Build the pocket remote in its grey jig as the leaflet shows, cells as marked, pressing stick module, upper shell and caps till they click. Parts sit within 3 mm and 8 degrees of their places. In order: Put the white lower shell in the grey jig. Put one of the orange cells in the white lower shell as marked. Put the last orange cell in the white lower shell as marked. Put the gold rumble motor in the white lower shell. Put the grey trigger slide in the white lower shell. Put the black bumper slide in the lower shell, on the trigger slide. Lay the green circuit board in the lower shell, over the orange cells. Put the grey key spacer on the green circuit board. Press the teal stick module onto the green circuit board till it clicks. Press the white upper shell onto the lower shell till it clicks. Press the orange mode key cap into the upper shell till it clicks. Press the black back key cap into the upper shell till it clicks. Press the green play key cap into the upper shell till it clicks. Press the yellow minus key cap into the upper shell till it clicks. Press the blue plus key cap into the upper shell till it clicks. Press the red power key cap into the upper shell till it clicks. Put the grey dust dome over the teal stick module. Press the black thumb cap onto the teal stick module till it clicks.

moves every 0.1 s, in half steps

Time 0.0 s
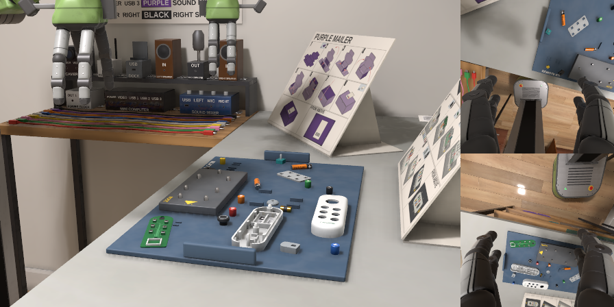C515 R442530463500600500502500600126t518426647i518574647m482574647r482426647e389495513 L494530549500600500497500400126t518574647i518426647m482426647r482574647e430483589

R499498503 L499498503
L499498503 B502497498
B508490493
R497500499 B515479485
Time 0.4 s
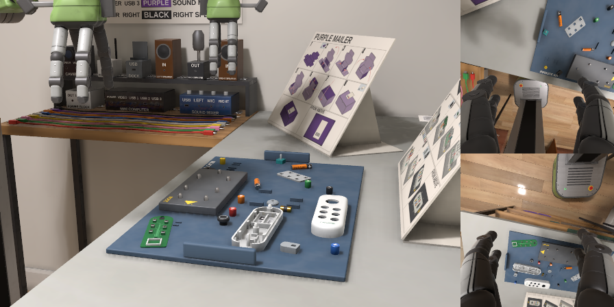C515 R442529462500600500503500600126t518426647i518574647m482574647r482426647e390495510 L494530547500600500496500400126t518574647i518426647m482426647r482574647e431483587

B522469478
B528461472
B533454468
B536450465
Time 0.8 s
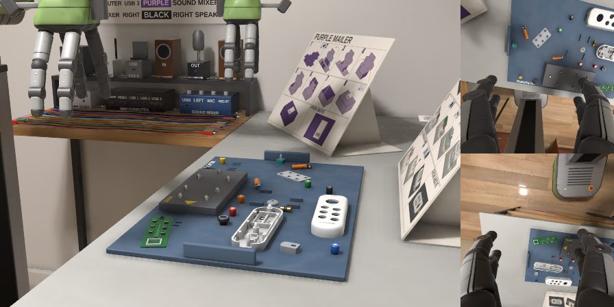C515 R444530434500600500513500599126t518426647i518574647m482574647r482426647e396495492 L505530514500600500487500401126t518574647i518426647m482426647r482574647e444483565

B537448464
B536449464
B533452466
B530458470
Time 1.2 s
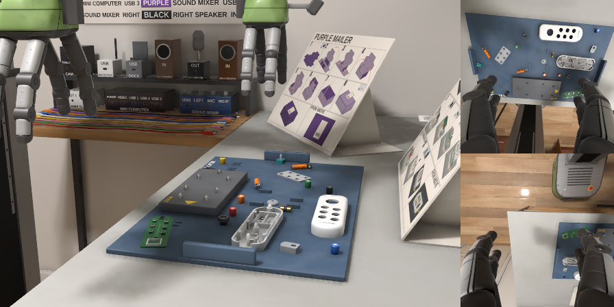C515 R444530407500600501522499598126t518426647i518574647m482574647r482426647e402495467 L512530481500600501478501402126t518574647i518426647m482426647r482574647e457483534

L494496507 B525464475
B519473481
B512484488
hold
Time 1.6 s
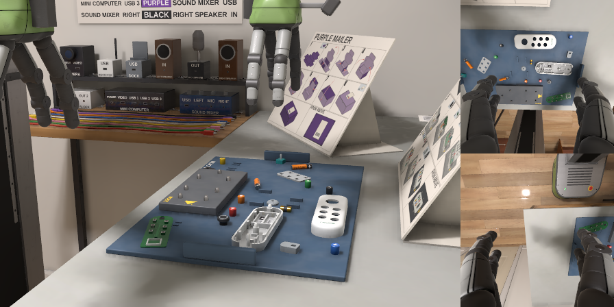C515 R443530389500600501528499596126t518426647i518574647m482574647r482426647e404495452 L515530459500600501472501404126t518574647i518426647m482426647r482574647e462483516

hold
hold
hold
hold
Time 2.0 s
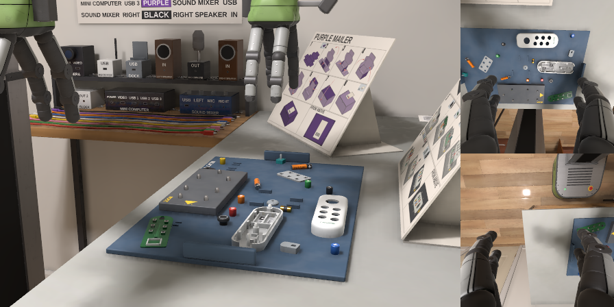C515 R442529392500600500528500596126t518426647i518574647m482574647r482426647e404495452 L514530462500600500472500404126t518574647i518426647m482426647r482574647e463483516

hold
hold
hold
hold
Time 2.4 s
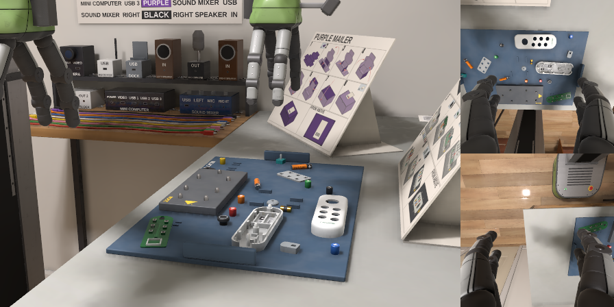C515 R443530390500600500528500596126t518426647i518574647m482574647r482426647e404495452 L514530460500600501472501404126t518574647i518426647m482426647r482574647e463483516

hold
R499502503 L497502504
R500516500e503518496 L500516500e503516496
R500532500e501532497 L500532500e501532497
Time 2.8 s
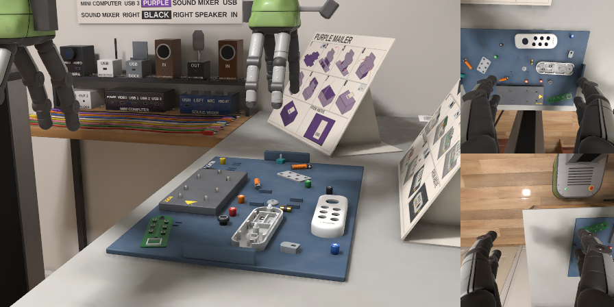C515 R442533391500600500528500596126t518426647i518574647m482574647r482426647e404496452 L514533461500600500472500404126t518574647i518426647m482426647r482574647e463484516

R498546501e500544500 L498546501e500542500
R499550503e500550500 L499550503e500546500
R497546504e500550500 L497548504e502548499
R497544504e502546499 L497544504e502546499
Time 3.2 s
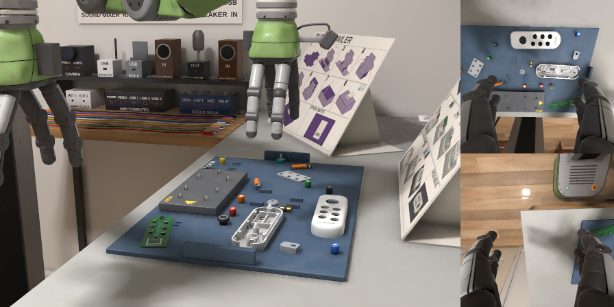C515 R442543391500600500528500596126t518426647i518574647m482574647r482426647e404507452 L514543460500600500472500404126t518574647i518426647m482426647r482574647e463494516

R497542504e502544499 L497542504e502544499
R499542503e501544497 L499542503e502544499
R499540503e501542497 L501540502e502542499
R499532503e501534497 L499532503e502538499
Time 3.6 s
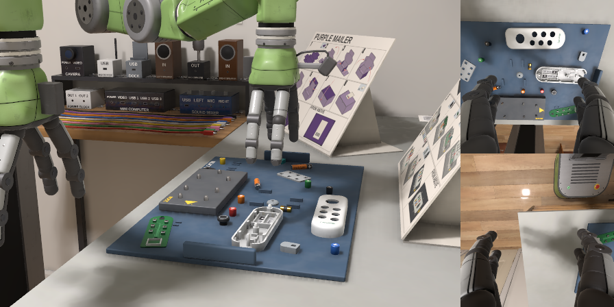C515 R442553391500600500528500596126t518426647i518574647m482574647r482426647e404516452 L514553460500600500472500404126t518574647i518426647m482426647r482574647e463504516

R499516503e503520496 L499516503e503524496
hold
hold
hold
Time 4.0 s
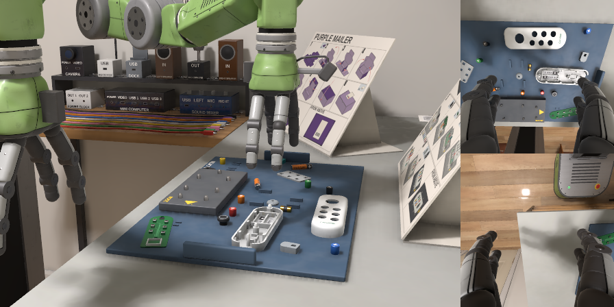C515 R442554391500600500528500596126t518426647i518574647m482574647r482426647e404519452 L514554460500600500472500404126t518574647i518426647m482426647r482574647e463507516

hold
R501500502500498500500 L499498503
R511500510500492500500t500506500i500494500m500494500r500506500 L499490503
R524498524500484500500t500512500i500489500m500489500r500511500 L498484505500498500500
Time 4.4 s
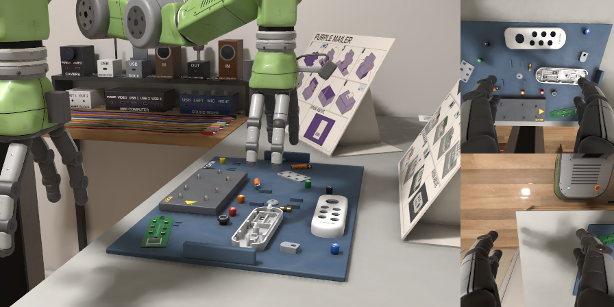C515 R444554392500600501524500597124t518430647i518570647m482570647r482430647e404519452 L515553460500600500472500404126t518574647i518426647m482426647r482574647e463506516

R540498539500472500500t500511500i500489500m500489500r500511500 L500484524500490500500
R553498548499462498500t500509499i500490499m500490499r500511499 L503490549500480500500
R559502552499458498500t500506500i500489500m500489500r500511500 L506496579500466500500
R560508554500458500500t500505500i500489500m500489500r500511500 L511498603500456500500
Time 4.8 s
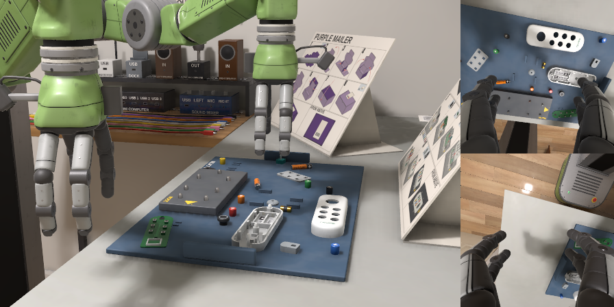C515 R454554400500600500500500600099t518442647i518557647m482557647r482444647e405519453 L515551470500600500487500401126t518574647i518426647m482426647r482574647e461508522

R559512552500460500500t500505500i500488500m500488500r500512500 L512500616500450500500
R559512552499460498500t500507500i500489500m500489500r500511500 L512500620501448502500
R559512552501458497500t500508500i500490500m500490500r500510500 L511500623501446502500
R559514552502458499500t500509500i500495500m500495500r500505500 L511500623503446501500
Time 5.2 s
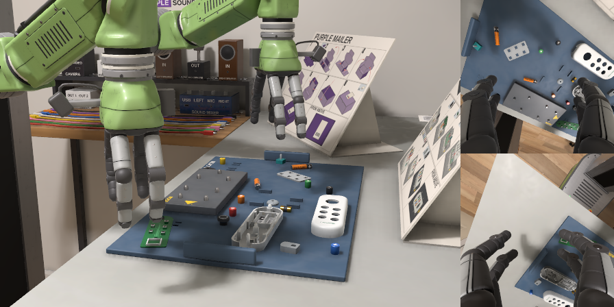C515 R469558413499600500465500594075t518451647i518542647m482542647r482458647e409521454 L518551499500600499530499404126t518574647i518426647m482426647r482574647e456512536

R559514550502460499500t500509500i500496500m500496500r500503500 L513500622503446501500
R559516550499460498500t500498500r500502500 L513502622503446501500
R560516549499460498500t500503500i500488499m500488499r500512499 L513504622503446501500
R560516549501460497500t500502500i500499500m500499500r500501500 L513508622503446501500e487498539
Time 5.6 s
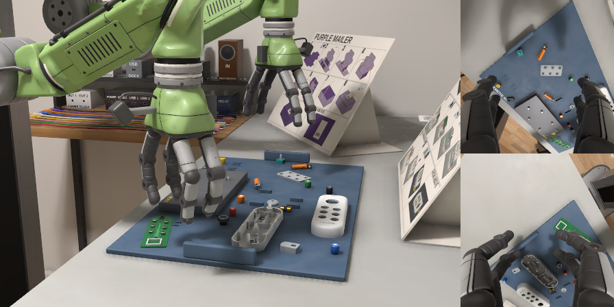C515 R483561423499600499439500579063t518456647i518535646m482535646r482465646e415522453 L521551525500600499565499424126t518574647i518426647m482426647r482574647e452514546

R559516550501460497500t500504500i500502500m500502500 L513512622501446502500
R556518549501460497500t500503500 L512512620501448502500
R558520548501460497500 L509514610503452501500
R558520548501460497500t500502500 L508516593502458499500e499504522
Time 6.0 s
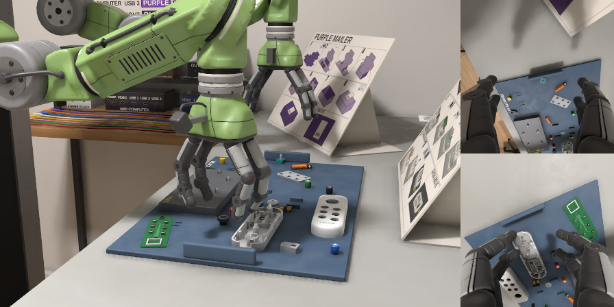C515 R496566434499600500418499557064t518460647i518539647m482539647r482461647e423523454 L524554549500600499588500453126t518574647i518426647m482426647r482574647e451515554

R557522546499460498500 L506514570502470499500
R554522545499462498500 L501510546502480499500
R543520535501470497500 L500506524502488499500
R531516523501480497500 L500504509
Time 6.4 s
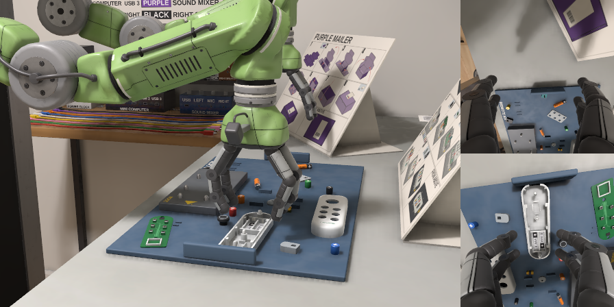C515 R506571443499600499406499534063t518460647i518539647m482539647r482461647e432523455 L525557558500600499594499465126t518574647i518426647m482426647r482574647e450516556

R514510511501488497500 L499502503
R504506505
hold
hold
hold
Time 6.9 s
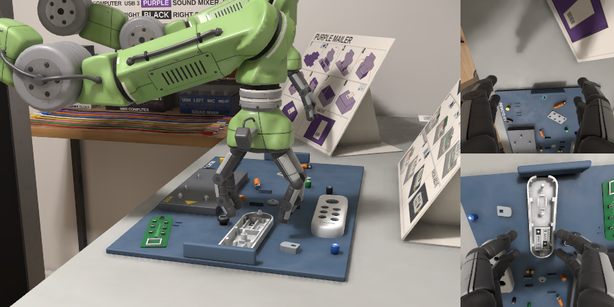C515 R508572444500600500405500531063t518460647i518539647m482539647r482461647e433524456 L525557558500600499594500465126t518574647i518426647m482426647r482574647e451516556

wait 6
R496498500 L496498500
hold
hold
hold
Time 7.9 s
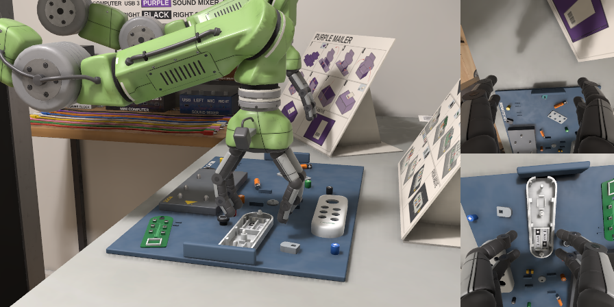C515 R508572444500600500405500531063t518460647i518539647m482539647r482461647e433524456 L525557558500600499594500465126t518574647i518426647m482426647r482574647e450516556

hold
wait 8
R492496488500498500500t500502500i500497500m500497500r500503500 Lt500494500i500506500m500506500r500494500
R485492476t500510499i500486498m500486498r500514498 L497498499t500489500i500511500m500511500r500489500
R482492471500498500500t500503500i500496500m500496500r500504500 Lt500492501i500505501m500505501r500495501
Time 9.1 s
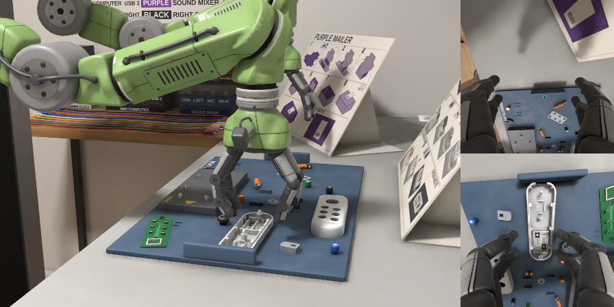C515 R506571442500600500405500530056t518464647i518535646m482535646r482465646e432524455 L525557558500600499594500465119t518568647i518433647m482433647r482567647e450516556

R481494469500498500500i500502500m500502500r500498500 Lt500494502i500509503m500510503r500490503
R482500471500496500500t500497500 Lt500503500i500501500m500501500r500499500
R483502473 Lt500500499i500501499m500501499r500499499
R487502482 Lt500499498i500499498m500499498r500501498
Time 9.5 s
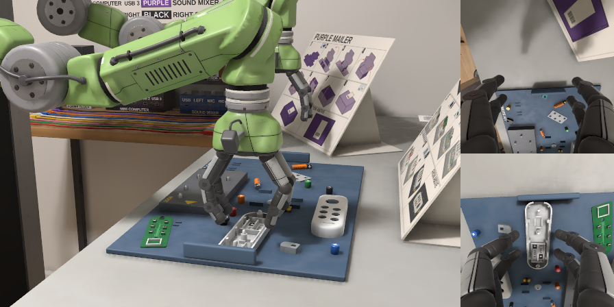C515 R503571435500600500404500528057t518464647i518536646m482536646r482464646e429524453 L524557558500600499594500465112t518565647i518437648m482437648r482563648e450516556

R491502491 Lt500496499i500501499m500501499r500499499
Lt500491502i500513502m500513502r500487502
R497500499 Lt500499500i500501500m500501500r500499500
Lt500494501i500508501m500508501r500492501
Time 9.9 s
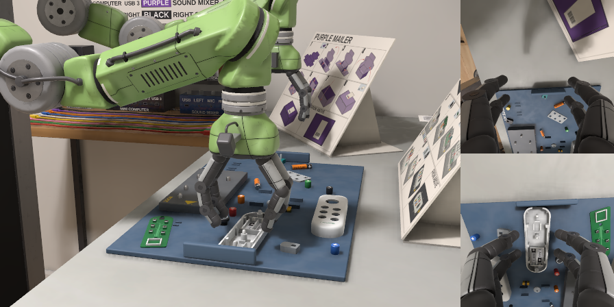C515 R502571434500600500404500528057t518463646i518537646m482537646r482463646e429524453 L524557558500600499594500465099t518558648i518443648m482444648r482556648e450516556

Lt500503499i500495499m500495499r500505499
Lt500503499i500496499m500495499r500505499
hold
hold
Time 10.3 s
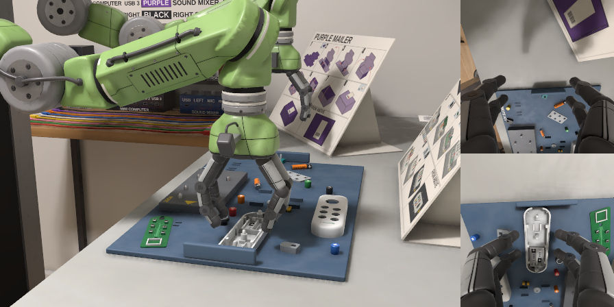C515 R502571434500600500404500528057t518463646i518537646m482537646r482463646e429524453 L524557558500600500594500465105t518561647i518440647m482439647r482561647e450516556

R497502495500502500500
R498510490500504500500
R496520491500506500500
R497526493
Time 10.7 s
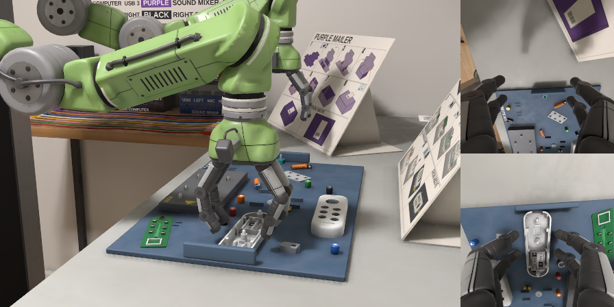C515 R502574433500600500405500531057t518463646i518537646m482537646r482463646e429525453 L524557558500600499594500465106t518561646i518439647m482438647r482562647e450516556

R498522496500502500500
R499510498
R498502501
hold
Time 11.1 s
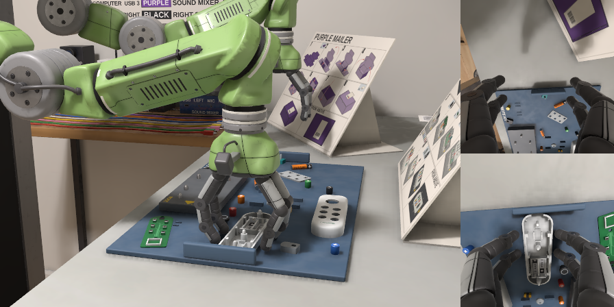C515 R502577432500600500405500532057t518463646i518537646m482537646r482463646e428526452 L525557558500600500594500465106t518561646i518439647m482438647r482562647e450516556

hold
hold
Rt500505500i500495500m500495500r500505500 Lt500491500i500504499m500504499r500496499
R498500501t500510500i500490500m500490500r500510500 Lt500486500i500510499m500510499r500490499
Rt500504500i500495500m500495500r500506500 Lt500488500i500511500m500511500r500489500
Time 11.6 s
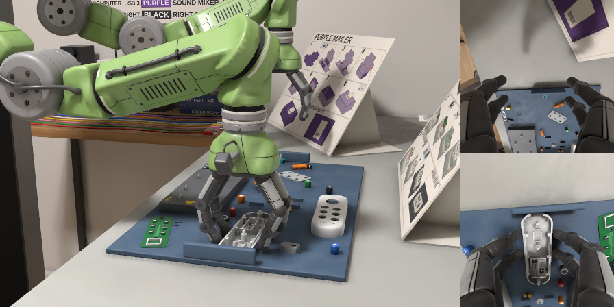C515 R502577432500600500405500532052t518466647i518534646m482534646r482466646e428527453 L524557558500600500594500465098t518556647i518442647m482441647r482559647e450516556

R497500499t500501500i500499500m500499500r500501500 Li500513500m500513500r500487500
R497500499t500503499i500496499m500496499r500503499 Li500513494m500513495r500487495
Rt500508498i500489498m500489498r500511498 Lt500498500i500512490m500512491r500488491
Rt500512497i500483496m500483496r500517496 Lt500495497i500512485m500512485r500488485
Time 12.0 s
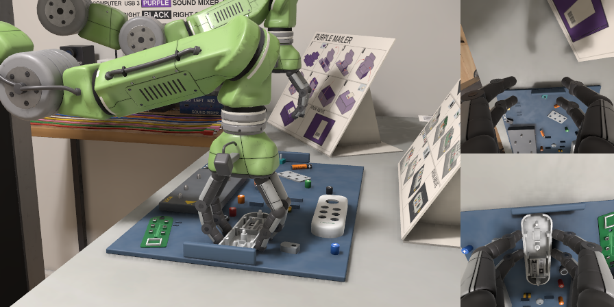C515 R502577432500600500405500532044t518470646i518530646m482530646r482470646e428527453 L524557558500600499594500465070t518547647i518461641m482460642r482540642e450516556

Rt500512497i500483496m500483496r500517496 Lt500492494i500511490m500511489r500489489
Lt500491491i500506495m500509494r500491494
Lt500490488i500503498m500504498r500496498
R498494501 Lt500490490i500503499m500503499r500497499
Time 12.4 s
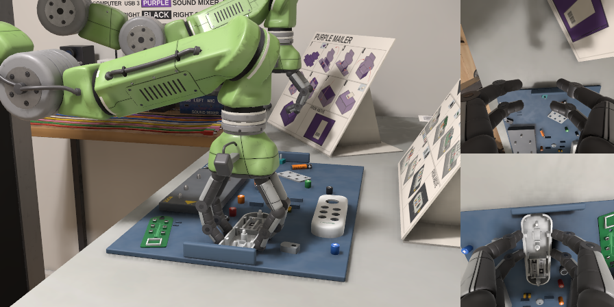C515 R502577432500600500405500532043t518471646i518530646m482530646r482471646e428527453 L524557558500600500594500465050t518537639i518470631m482471631r482529631e450516556

R498486501 Lt500492494
R498470501 Lt500499503i500503499m500504499r500496499
R496456506 Lt500503505i500507498m500507498r500493498
R486456537 Lt500503500i500501500m500500501r500500501
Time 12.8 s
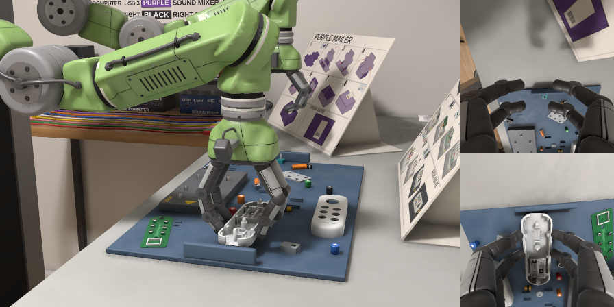C515 R502572433500600500405500532043t518471646i518530646m482530646r482471646e428524453 L525557558500600500594500465040t518531635i518475630m482476630r482524630e450516556

R473462574500498500500 Lt500498496i500499501m500498501r500502501
R464474603500496500500 Lt500497496
R460484618 Lt500497498
R458494623501496502500 Lt500497499
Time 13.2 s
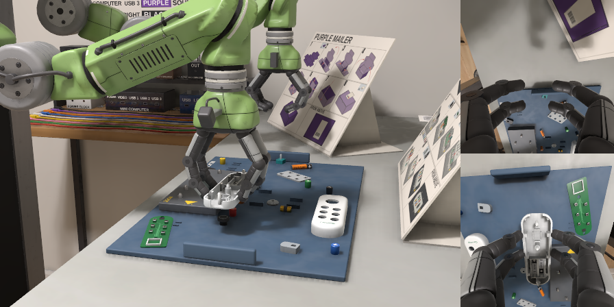C515 R495566453501600499405501530043t518471646i518530646m482530646r482471646e420524459 L524557558500600500594500465038t518529631i518474631m482474631r482526631e450516556

R457502621
R462508608501496502500 Lt500499500
R467512590
R476514566503498501500
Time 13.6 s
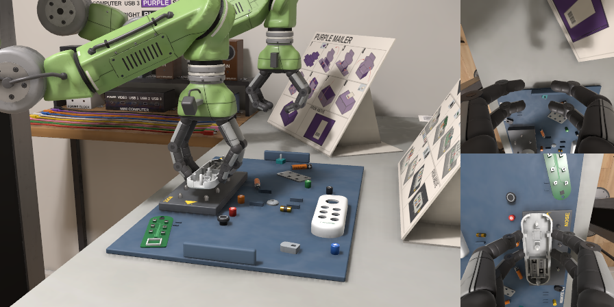C515 R487567476500600499404501528043t518471646i518530646m482530646r482471646e414526464 L524557558500600500594500465036t518527631i518474631m482474631r482526631e450516556

R483514543
R490510522
R495508509
hold
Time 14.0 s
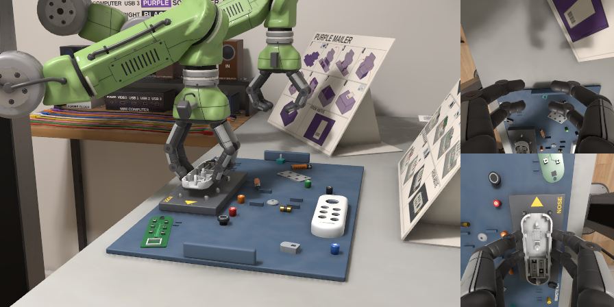C515 R485569482500600499404500527043t518471646i518530646m482530646r482471646e413528464 L524557558500600499594500465036t518527631i518474631m482474631r482526631e450516556

hold
hold
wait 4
R497504499
R496510500
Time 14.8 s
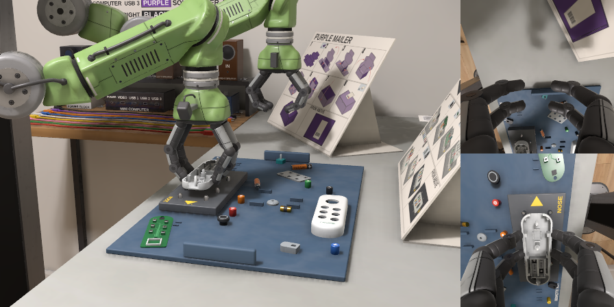C515 R485570482500600500404500527043t518471646i518530646m482530646r482471646e413528464 L524557558500600499594500465036t518527631i518474631m482474631r482526631e450516556

R496516500
R497516499
R498512501
R500506500
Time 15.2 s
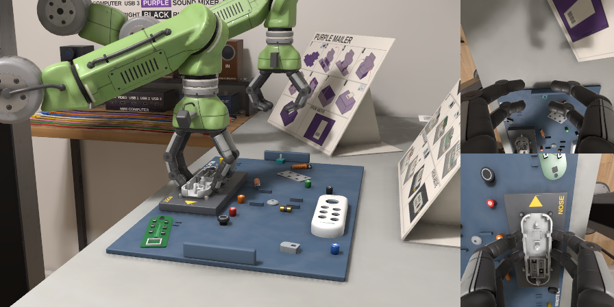C515 R485573482500600500404500527043t518471646i518530646m482529646r482471646e413530464 L524557558500600499594500465036t518527631i518474631m482474631r482526631e450516556

R497504499
hold
hold
R497500499t500509498i500488497m500488497r500513497 L500498487497512504500t500497500i500503500m500503500r500497500
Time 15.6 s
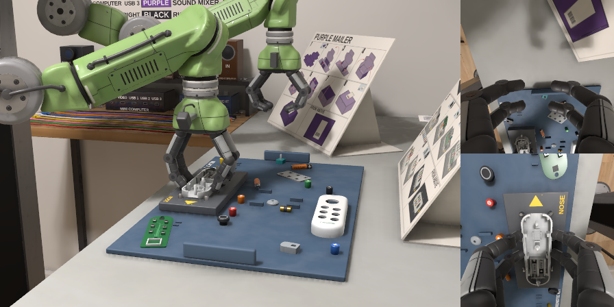C515 R485573482500600500404500527043t518471646i518530646m482529646r482471646e412530464 L524557558500600499593500464036t518527631i518474631m482474631r482526631e450516556

Rt500503499i500496499m500496499r500504499 L504500470494526507500t500491500i500508500m500508500r500492500
R497498499t500499500i500501500m500501500r500499500 L509508449491546513500t500496500i500503500m500503500r500497500
R497496499t500499500i500501500m500501500r500499500 L513520432489562518500t500497498i500506497m500506497r500494497
R499488498t500498500i500502500m500502500r500499500 L513530423488568521500t500502500i500502500m500502500r500498500
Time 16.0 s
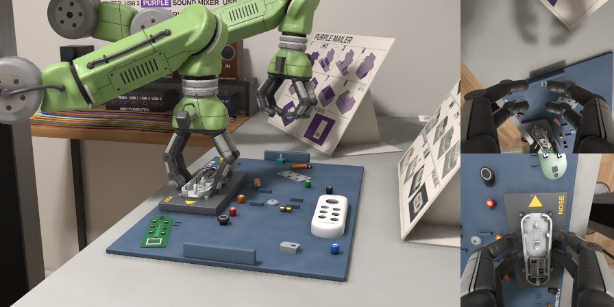C515 R485573482500600500404500527046t518469646i518531646m482531646r482469646e412530464 L526559548489599495577505437025t518521630i518480630m482480630r482520630e458512554

R498480496t500498500i500502500m500502500r500498500 L513538419490570522500t500498501i500504501m500504501r500496501
R498472481t500497500i500503500m500503500r500497500 L514544421493570523500t500497501i500503501m500503501r500497501
R497468460500504500500i500503500m500503500r500497500 L512546426497566521500t500495500i500504500m500504500r500496500
R496468434500508500500t500498500 L507538444498548514500t500496500
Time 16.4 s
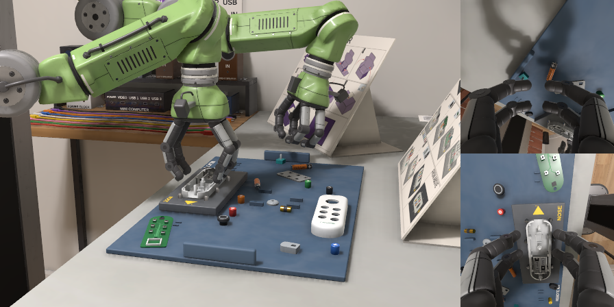C515 R485568478500600500404500528052t518466646i518534646m482534646r482466646e412527463 L529569531469595501535512407018t518518631i518484630m482484630r482516630e473506546

R494470412500510500500 L503528463500530509500t500496498i500508497m500508497r500492497
R493472404500512500500r500499500 L500518482499516503500t500499500i500500501m500501500r500499500
R494474401498512501500 L499508494t500498499i500504499m500504499r500496499
R495476399498512501500 Lt500500501i500497502m500497502r500503502
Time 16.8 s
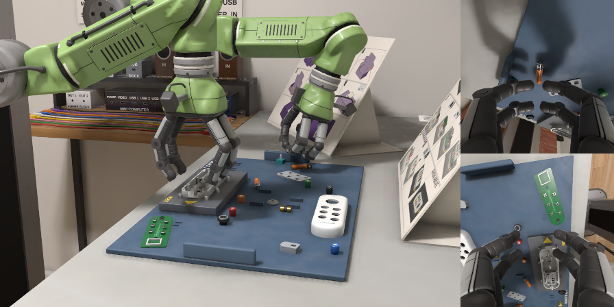C515 R484561455500600501407500537054t518465646i518535646m482535646r482465646e410523460 L530573526466594506520513403010t518514630i518488630m482488629r482512629e477506542

R495480399498512501500 L498500501m500497501r500503501
R495482399498512501500 L500500500500500500500i500497501
R497482398498512501500
R497484398498512501500
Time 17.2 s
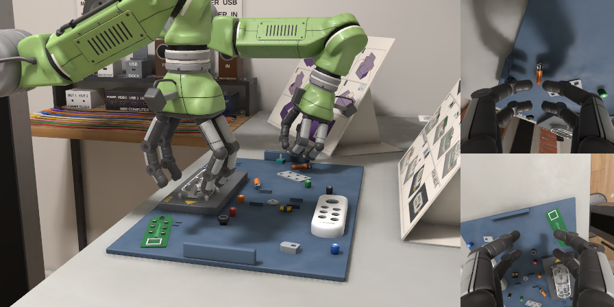C515 R483558433500600501411499545054t518465646i518535646m482535646r482465646e413519456 L530574526465594506520513403013t518515631i518485631m482485630r482515630e477506542

R495484399497512499500
R495488403497512499500
R495492409497512499500
R497496431498508501500
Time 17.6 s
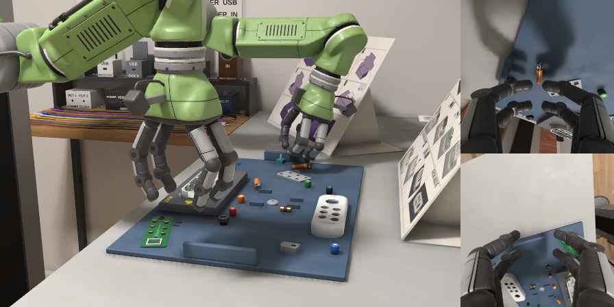C515 R482556413500600501415500553054t518465646i518535646m482535646r482465646e418517450 L530573526466594506520513403013t518515631i518485631m482485630r482515630e477506542

R496500453498506501500
R498502477
R498502492
R497502499
